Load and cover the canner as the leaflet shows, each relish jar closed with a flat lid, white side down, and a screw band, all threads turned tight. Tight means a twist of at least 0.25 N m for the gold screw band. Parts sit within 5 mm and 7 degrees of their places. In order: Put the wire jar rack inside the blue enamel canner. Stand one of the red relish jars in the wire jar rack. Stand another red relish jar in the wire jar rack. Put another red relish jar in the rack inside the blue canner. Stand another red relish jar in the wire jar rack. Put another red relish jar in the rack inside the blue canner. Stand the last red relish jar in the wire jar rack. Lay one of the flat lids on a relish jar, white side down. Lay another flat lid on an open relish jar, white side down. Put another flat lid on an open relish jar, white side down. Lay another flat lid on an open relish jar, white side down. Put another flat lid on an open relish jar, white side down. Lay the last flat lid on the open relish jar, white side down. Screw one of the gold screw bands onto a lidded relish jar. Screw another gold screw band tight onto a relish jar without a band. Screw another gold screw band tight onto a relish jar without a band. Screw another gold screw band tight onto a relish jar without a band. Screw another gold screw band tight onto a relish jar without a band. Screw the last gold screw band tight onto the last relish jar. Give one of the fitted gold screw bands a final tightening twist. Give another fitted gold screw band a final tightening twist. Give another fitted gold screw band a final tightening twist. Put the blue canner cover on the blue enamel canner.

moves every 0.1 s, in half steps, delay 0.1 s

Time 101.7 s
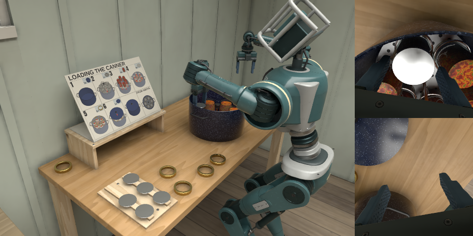C526 R603631670501600500600499503080e673592648 L529658605500600499563501578074e517589533

L500456500
L500432500
L500420500e509462493
L500426500e511462493
L502448498e508474497
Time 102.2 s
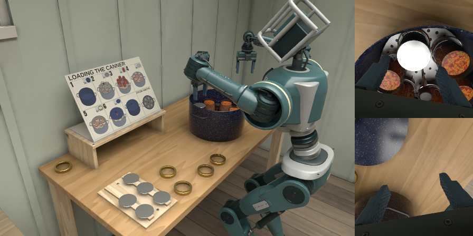C526 R603631670501600500600499503080e673592648 L529643605499600499563501578074e519581531

L500474500
L500492500
hold
hold
hold
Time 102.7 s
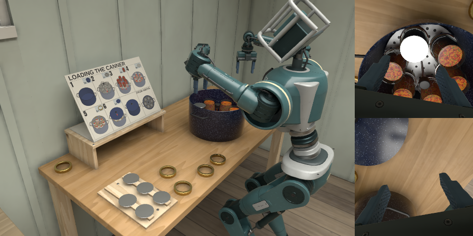C526 R603631670501600500600499503080e673592648 L529638605500600499563501578074e519579531

B496495500
B489487500
B482479500
B479474500
B479474500
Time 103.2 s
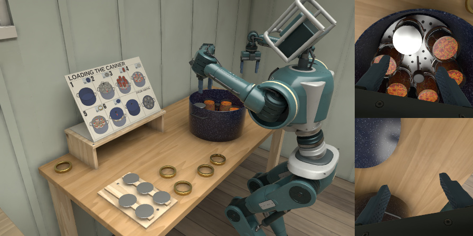C526 R613631672501600500600499503080e683592650 L540638607500600499563501578074e530579533

B482478500
B487485500
hold
hold
hold
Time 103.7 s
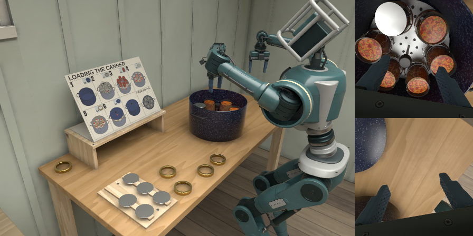C526 R622631674500600500600500503080e692592652 L549638608499600499563501578074e539579535

hold
hold
hold
hold
L488500483
L472500463502500498505
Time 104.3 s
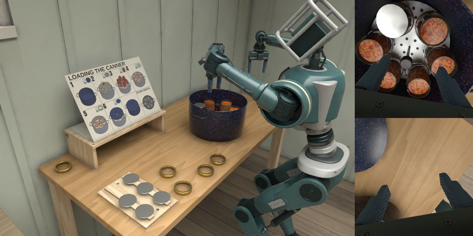C526 R622631674501600500600499503080e691592651 L548638608500600499563501578074e537579533

L450502439
L436502417e457496415
L428502404e460494403
L424502400
L422504399
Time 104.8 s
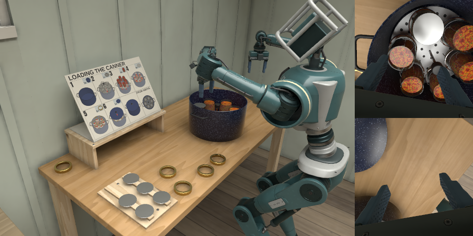C526 R622631674501600500600499503080e691592651 L534638590500600501563499578079e528579515

L422502397
L424504400e488510404
L424508400e495510409
L424520402e497524415
L424532402e501530418
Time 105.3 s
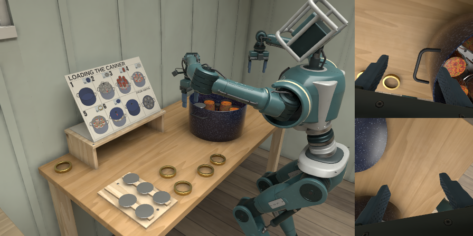C526 R622631674500600500600500503080e691592651 L513640562500600501563499578079e522582488

L428540404e506528426
L429544406500498500500
L427546408
L427546406
L428548404
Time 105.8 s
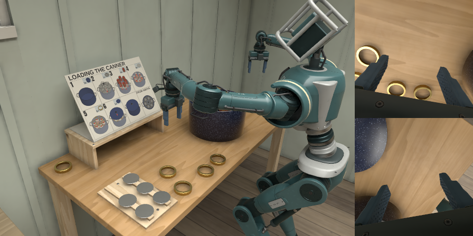C526 R622631674501600500600499503080e692592652 L490652532501600500563499578079e524593464

L429546408e512518465
L429546408e509516475
L427544408e506520483
L427546406e501522492
L427546408e498518504
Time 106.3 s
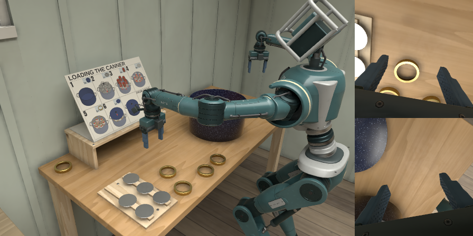C526 R622631674500600500600500503080e692592651 L472664509501600500563500578079e526598458

L432544415e495516514
L436542419e487524525
L450532439502500502500e487518527
L468522460e490514521
L482508480
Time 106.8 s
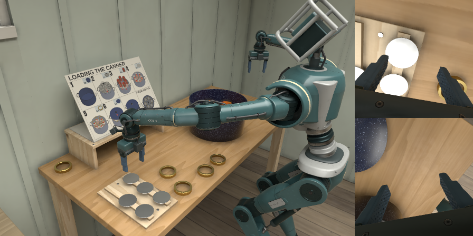C526 R621631673501600500600499503080e692592652 L454675485501600500563499578079e524603463

L494502495
hold
hold
L500512496
L499526490
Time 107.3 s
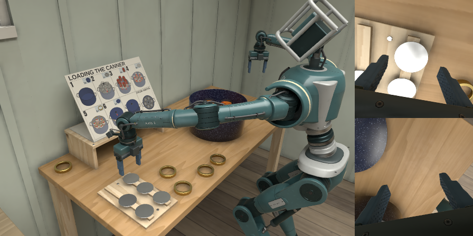C526 R622631674501600500600499503080e691592651 L452677483500600500563500578079e523605464

L499540492
L500546500
L500540502
L500526502
L500514500
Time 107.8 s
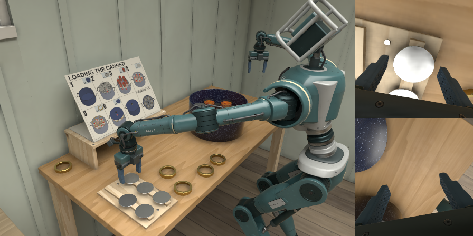C526 R622631674501600500600499503080e691592651 L452686481500600500563500578079e522609467

hold
hold
L500498500500500500476
hold
hold
